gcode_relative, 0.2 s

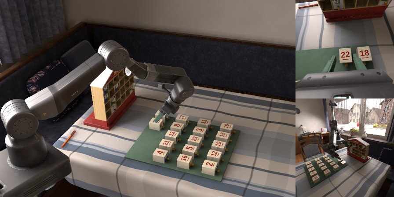R 674 -144 79, -19 55 -81, 94 34 1, 55. Base. Camera -463 -1225 1134, 60 61 -52, 69 -72 -5

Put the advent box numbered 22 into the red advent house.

G91 G1 X1.4 Y0.7 Z-7.6
